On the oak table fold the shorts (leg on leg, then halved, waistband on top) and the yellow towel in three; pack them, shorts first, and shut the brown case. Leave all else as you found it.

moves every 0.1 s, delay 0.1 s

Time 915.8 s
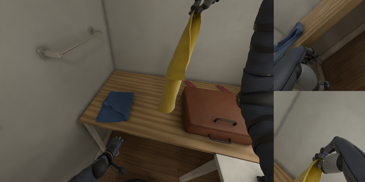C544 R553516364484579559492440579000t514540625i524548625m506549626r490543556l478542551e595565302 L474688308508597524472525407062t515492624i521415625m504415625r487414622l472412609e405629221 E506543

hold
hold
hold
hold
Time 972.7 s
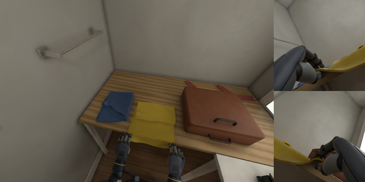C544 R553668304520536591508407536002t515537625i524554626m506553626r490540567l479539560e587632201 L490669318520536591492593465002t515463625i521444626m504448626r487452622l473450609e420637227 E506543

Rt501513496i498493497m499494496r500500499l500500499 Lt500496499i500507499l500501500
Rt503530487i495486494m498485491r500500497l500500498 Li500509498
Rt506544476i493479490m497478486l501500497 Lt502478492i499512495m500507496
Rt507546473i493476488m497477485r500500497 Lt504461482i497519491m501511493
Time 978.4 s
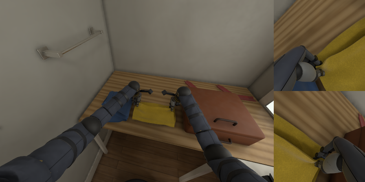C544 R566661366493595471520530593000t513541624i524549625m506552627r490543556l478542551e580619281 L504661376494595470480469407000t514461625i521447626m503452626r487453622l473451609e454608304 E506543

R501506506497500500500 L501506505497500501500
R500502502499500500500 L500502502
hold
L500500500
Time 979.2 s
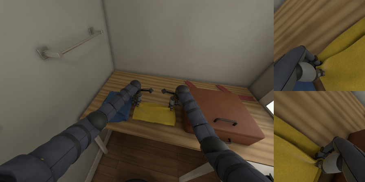C544 R566664369493594467520534592000t513541624i524549625m506552627r490543556l478542551e579617284 L504663379493594467480466408000t514461625i521447626m503452626r487453622l473451609e458605306 E506543

R504500504501500500500 L504500504
R504500504 L504501504501500499500e502495503
R504500505501500499500 L504501504e501494504
R504500504 L502501503501500500500t507453472e501495503
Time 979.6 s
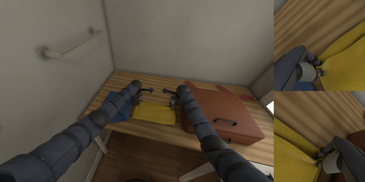C544 R568664371493594468520533592000t513541624i524549625m506552627r490543556l478542551e579616285 L506664381493594468480467408000t514461625i521447626m503452626r487453622l473451609e459603307 E506543

R502500503502500500500t506534482i495486493m498483489r500499502l500499501 L502499503502500500500t506463481i498520491m502508495r500497500l500497500e500498501
R501499502503500500500t504515494i498496498m499493495r500499503l501498505 L501499502502500500500t503482493i499509496m501501498r500495500l499495500e497500499
R501499501503500499500t502496499i500510500m500506498r500498508 L500500501502500499500t501503499i500493500m501489500r500487501l499490500
R500499501502500499500t502499500i499506501m500501499r500498507l501499506 L500500501503500499500t501499499i500500499m501496499r500495500l500495500
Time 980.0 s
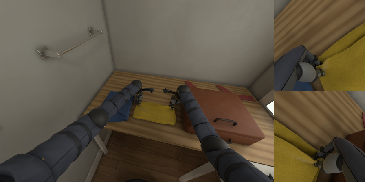C544 R569663372494596471520530593000t513540624i524551625m506555626r490542560l479540555e579617284 L506664382494595471480470407000t514461625i521445626m503447626r487447622l472446609e458603308 E506543

R500500501502500499500t502490501i499513500m500508499l500499504 L500499501503500499500t501508499i500493499m501489499r500492499l500492500
R500500501503500500500t501492501i498508500m500506500r500500502 L500499501503500499500t501505499i500497498m500496499r500498499l501496500
R500499501503500500500t500490500i499508500m500509500r500500502l500500501 L500499501t500510499i499491499m500492500r500491500l501492500
R500499502503500499500t500497500i500502500m500502500 L501499501503500500500t500504500i500496500m500497500r500495500l500495500
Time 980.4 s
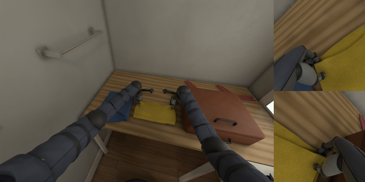C544 R569663372494597475520526594017t515531625i523563625m506563625r490541565l478539559e580618283 L506663382495597474479474406014t515468624i521439624m504439625r487439622l473438609e456605307 E506543

R501499505504500499500t500496500i501503500m500504500 L502499504505500499500t500505501i500495501m500495501r500494500l500493500
R502500507506500499500i501503500m500503500 L502500507506500498500t500504501i500496501m500496500r500495500l500494500
R502499508508500498500t500497500i500504500m500504500 L501500509507500498500m500496500l500496500
R501500508508500498500t500497500i500503500m500503500 L501500509508500499500t500503500i500497500m500497500r500497500l500497500
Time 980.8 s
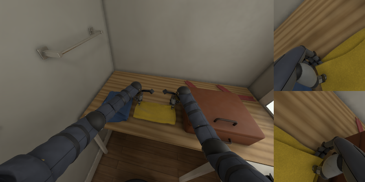C544 R570663375496598483521518596024t515527625i524567625m506567625r490540566l479539559e580619281 L507663385497598483479482404025t515473625i521433625m504433625r487432622l473430609e455606306 E506543

R501500507507500498500t500497500i500503500 L501500508508500499500i500498500m500498500r500498500
R502500507507500498500t500497500i500503500m500503500 L502500508507500498500t500503500i500497500m500497500r500497500l500497500
R502499508508500499500t500497500 L502500508507500498500
R502499508508500499500t500497500i500502500m500503500 L502499507508500498500t500503500i500497500m500497500r500498500l500497500
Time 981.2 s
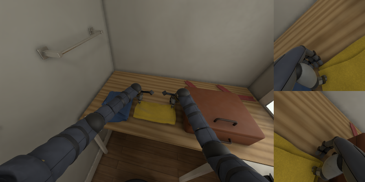C544 R570663379499600493521507598031t515524625i524570625m506570625r490540566l479539559e580620280 L508663389499600493479493403031t515476625i521430625m504430625r487429622l472427609e454608305 E506543

R502498508508500498500 L502498507508500498500
R502495507507500498500t500498500i500502500m500502500 L502495507507500498500t500502500i500498500r500498500
R502489506507500498500 L501489507507500499500m500499500
R501484505507500499500 L501484505507500499500
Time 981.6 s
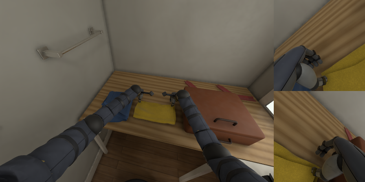C544 R571661383501600504521496598036t515522625i524572625m506573625r490540566l479539559e581621278 L509661393501600504479505402036t515478624i521428625m504428625r487427622l472425609e452609304 E506543

R500481502507500499500 L500481501507500498500
R500481498506500499500 L499481498506500498500
R499481495505500499500 L499480496505500499500
R498480494505500499500 L498479494505500499500
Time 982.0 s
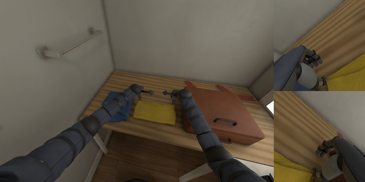C544 R571653383502599513521486597036t515521625i524573625m506573625r490540566l479539559e583623276 L509653393503599514479514403036t515479624i521427625m504427625r487427622l472425609e448611303 E506543

R498479491505500498500 L498479490505500499500
R498479489504500499500 L497480489504500499500
R498486492503500499500 L498486492502500499500
hold
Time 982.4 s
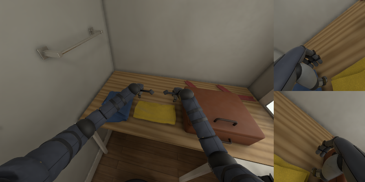C544 R571645380504598520521480596036t515521625i524573625m506573625r490540566l479539559e585625272 L508645389505598519479520404036t515479624i521427625m504427625r487427622l472425609e443613301 E506543

L501500501500500500500
hold
hold
hold
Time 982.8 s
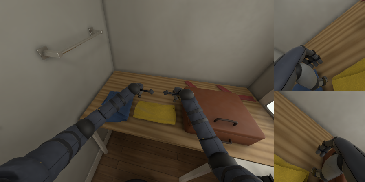C544 R571645379505598520521480596036t515521625i524573625m506573625r490540566l479539559e584625272 L508645389504598519479520404036t515479624i521427625m504427625r487427622l472425609e443613301 E506543

L500499499
R500499500
hold
hold
hold
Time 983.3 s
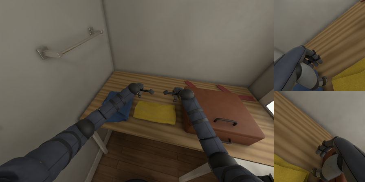C544 R571645380505598520521480596036t515521625i524573625m506573625r490540566l479539559e584625272 L508645389505598519479520404036t515479624i521427625m504427625r487427622l472425609e443613301 E506543

hold
R500498500e503496500 Le499496501
R500495500e503493500
R500491500e501491500 L500500500e500493499
R500489499e500489500 Le501493497
R500487500e500487500 Le502490497
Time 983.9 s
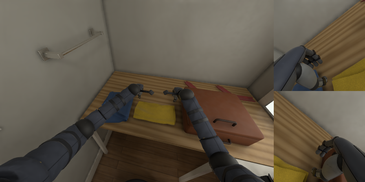C544 R570645379505598520521480596036t515521625i524573625m506573625r490540566l479539559e585624272 L508647389505598519479520404036t515479624i521427625m504427625r487427622l472425609e443613300 E506543

R500485500e500485500 Le502488497
R500483500e500483500 Le502487496
R500481500e500481500 Le503486496
R500480500e500480500 L500501499e504485496
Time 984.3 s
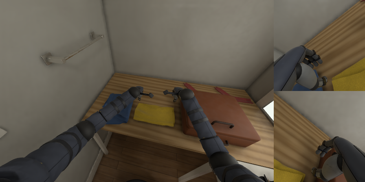C544 R570645380505598520521480596036t515521625i524573625m506573625r490540566l479539559e585623272 L508654389504598519479520404036t515479624i521427625m504427625r487427622l472425609e444614299 E506543

R500479499e500479500 Le504484496
R500478499e500479500 Le504483496
R500478500e500479500 Le505483497
R500478500e500479501 Le505483497
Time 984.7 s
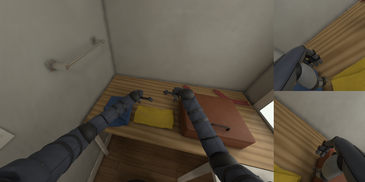C544 R571644379505598520521480596036t515521625i524573625m506573625r490540566l479539559e585623272 L508663389504598519479520404036t515479624i521427625m504427625r487427622l472425609e446616297 E506543

R500478500e500479501 Le506483497
R500479500e500479500 Le506482497
R500480500e500479500 Le507481497
R500482500e500479499 L500499500e508480498
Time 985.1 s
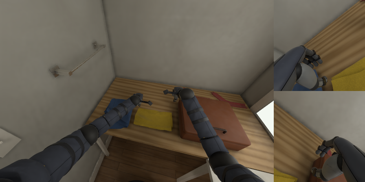C544 R571644380505598520521480596036t515521625i524573625m506573625r490540566l479539559e585623272 L508672389504598519479520404036t515479624i521427625m504427625r487427622l472425609e448617296 E506543

R500483500e500481499 Le508482498
R500485499e500484500 Le507485499
R500488499e500488500 Le505488499
R500490500e500490500 Le504491499
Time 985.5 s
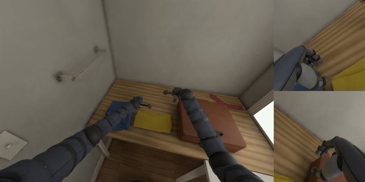C544 R570645379505598520521480596036t515521625i524573625m506573625r490540566l479539559e585624272 L508680389505598519479520404036t515479624i521427625m504427625r487427622l472425609e451618296 E506543

R500492500e500493501 L500499500
R500495500e500495501
R500498500
hold
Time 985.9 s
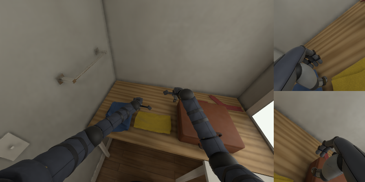C544 R571645379505598520521480596036t515521625i524573625m506573625r490540566l479539559e585624272 L508682389505598519479520404036t515479624i521427625m504427625r487427622l472425609e452619295 E506543

hold
hold
R499499500 L499499500
L498499500 B500500499
R498499500 L498500499 B500500497
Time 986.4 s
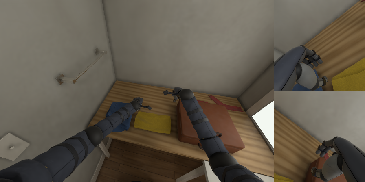C544 R570645380505598520521480596036t515521625i524573625m506573625r490540566l479539559e585624272 L508682389505598519479520404036t515479624i521427625m504427625r487427622l472425609e452619295 E506543

R497499500 L497500499500499500500 B501500495
R496500500500499500500 L496500499 B501500492
R495500501 L495500499500499500500 B501500490
R493500502500499501500 L493500499500499500500 B502500489
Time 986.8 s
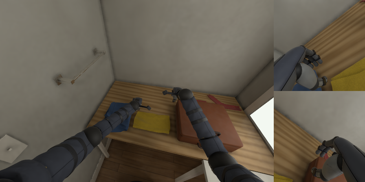C544 R569645380505598520520480596036t515521625i524573625m506573625r490540566l479539559e584624272 L506682389504598519480520404036t515479624i521427625m504427625r487427622l472425609e451620295 E506543

R490499502500498501500 L490499498500498500500 B502500488
R487500503500498500500 L487499498500498500500 B502500486
R486500503500498499500 L485500498500498500500 B502500484
R484499503500497500500 L483500497500497500500 B503500483
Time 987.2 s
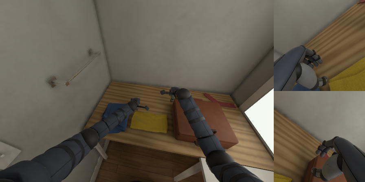C544 R564645381504598520517480596037t515521625i524573625m506573625r490540566l479539559e582624274 L501682388504598520483520403036t515479624i521427625m504427625r487427622l472425609e446621293 E506543

R482499503500497500500 L482500497500497500500 B503500481
R481500504500497500500 L480500497500497500500 B503500480
R480500504500496500500 L478500496500496500500 B503500479
R477500504500496500500 L476500496500496500500 B504500478
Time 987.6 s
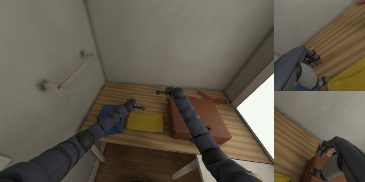C544 R556645382503598520512480597037t515521625i524573625m506573625r490540566l479539559e578624276 L493682386503598520488520403036t515479624i521427625m504427625r487427622l472425609e440623290 E506543

R475500503500496500500 L475500495500496500500 B504500477
R475500504500496500500 L475500494500496500500e480502493 B504500476
R474500504500495500500 L474500494500496500500 B503500476
R473499503500495500500 L473500493500495500500 B503500476
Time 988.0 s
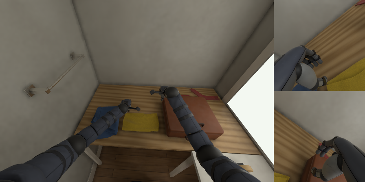C544 R545645384502598520506480598037t515521625i524573625m506573625r490540566l479539559e573623279 L482682384502598520494520402036t515479624i521427625m504427625r487427622l472425609e432625286 E506543

R472499502500495500500 L472500492500495500500 B504500476
R471499502500495500500 L471499492500495500500 B504500475
R471500503500495501500 L471500493500495500500 B504500475
R472500502500496501500 L472501491500495501500 B504500475
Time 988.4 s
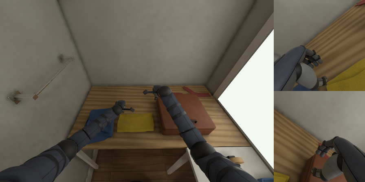C544 R533645385500598520499480598037t515521625i524573625m506573625r490540566l479539559e568622281 L470682381500598520501520402036t515479624i521427625m504427625r487427622l472425609e424626281 E506543

R471500501500496500500 L472500490500495501500 B504500476
R471500500500495500500 L473499490500496500500 B504500476
R471499500501495500500 L472500490500495500500e480498490 B503500477
R472499500501495500500 L473500490500495500500 B503500478
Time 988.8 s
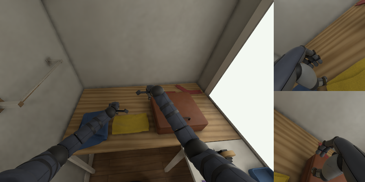C544 R520645385499598520492480598037t515521625i524573625m506573625r490540566l479539559e561621283 L458682377498598520508521402036t515479624i521427625m504427625r487427622l472425609e416626276 E506543

R473500499500495500500 L475500489499496500500 B503500479
R474500499500496500500 L476500490499496500500 B503500480
R475500499500496500500 L477500490500496500500 B503500482
R477499498500496500500 L478500490500496500500 B503500483
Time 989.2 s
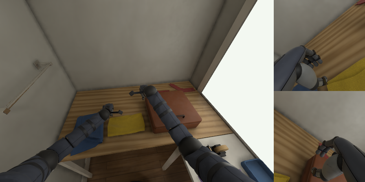C544 R509645385497598520486480597037t515521625i524573625m506573625r490540566l479539559e556619285 L447682372497598520514520403036t515479624i521427625m504427625r487427622l472425609e409625271 E506543

R478499498500496500500 L479500490500496500500 B503500484
R480500498500496500500 L482500491500496500500 B502500486
R481500498500497500500 L483500492500497500500 B502500488
R483500498500497500500 L485500492500497500500 B502500489
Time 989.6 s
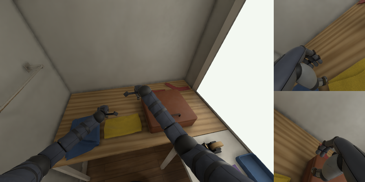C544 R500645384497598519481480596037t515521625i524573625m506573625r490540566l479539559e551618286 L439682368496598520519520404036t515479624i521427625m504427625r487427622l472425609e405625266 E506543

R485499499 L487499493 B501500491
R488500499500498501500e497497503 L489500494500498500500 B501500493
R490500498500498501500 L490500495500498500500 B501500495
R492500499 L492500496500498500500
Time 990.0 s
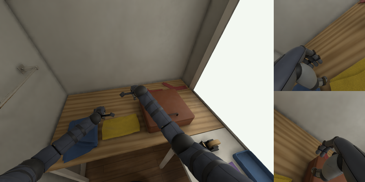C544 R495645384495598519478480595037t515521625i524573625m506573625r490540566l479539559e549617287 L434682366496598520522520405036t515479624i521427625m504427625r487427622l472425609e402624264 E506543

R494500499500499500500 L494500497
R495499498 L496500496
R496499497500499500500 L497500496 B502500500
R497499496 L498500496500499500500 B503500500
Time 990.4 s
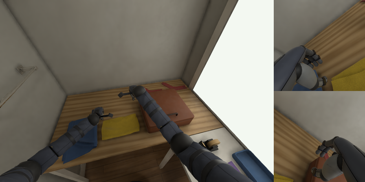C544 R492644383495598519477480595037t515521625i524573625m506573625r490540566l479539559e548617287 L432682364495598520523520405036t515479624i521427625m504427625r487427622l472425609e400624262 E506543

R499501496 L500500496 B505500500
R500501495 L501500495 B506500500
R500500494 L499500493 B507500500
R500500492 L499500492 B508500500
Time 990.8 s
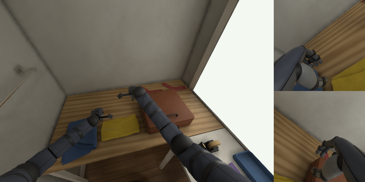C544 R492645381495598519476480595037t515521625i524573625m506573625r490540566l479539559e548618285 L432682361495598519524520405036t515479624i521427625m504427625r487427622l472425609e399624260 E506543

R499500490 L499500491e493496495 B509500500
R499500490 L499500490e493496495 B510500500
R499501490 L499500489 B511500500
R500501488 L499500488 B512500500
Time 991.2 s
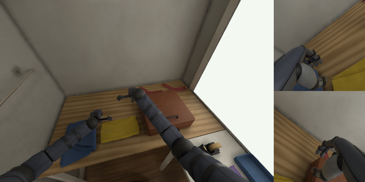C544 R491645376495598519476480595037t515521625i524573625m506573625r490540566l479539559e549621283 L431682357495598520524520405036t515479624i521427625m504427625r487427622l472425609e397623257 E506543

R500500487 L499500487 B513500500
R499500486 L499500486 B514500500
R498499486 L499500486 B515500500
R498500485 L498500486 B515500500
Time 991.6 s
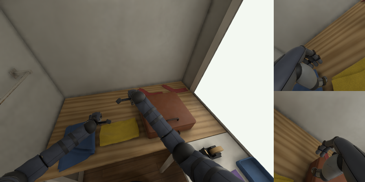C544 R491645371495598519476480595037t515521625i524573625m506573625r490540566l479539559e550624279 L431682352495598520524520405036t515479624i521427625m504427625r487427622l472425609e395622253 E506543

R498500485 L498500485 B515500500
R499500484 L498500484 B516500500
R499500483 L499500483 B517500500
R499501483 L499500483 B517500500
